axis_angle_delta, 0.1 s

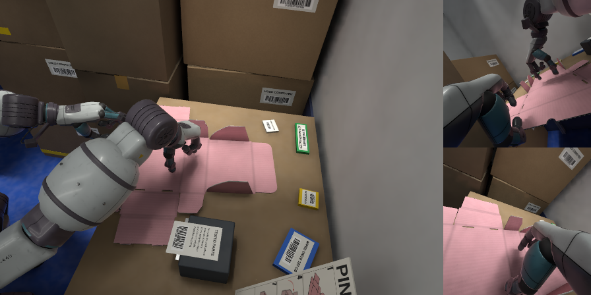R 823 -10 787, -3 -1 -100, 72 69 -3, 50, tips 21 10 153, 21 106 154, 9 54 93. L 623 117 785, 55 8 -83, -82 -12 -55, 16, tips 24 -33 133, 26 -83 136, 9 -54 93. Base. Camera 808 -544 1415, 16 66 -74, 98 -18 5

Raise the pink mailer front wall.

right position: 0.1 -0.1 -1.0; gripper: 5.0; thumb: 0.0 0.0 0.0; index: 0.0 0.0 0.0; middle: 0.0 0.0 0.0
left position: 0.0 0.0 -0.8; gripper: 1.6; thumb: 0.0 0.0 0.0; middle: 0.0 0.0 0.0
base: 0.0 0.0 0.0
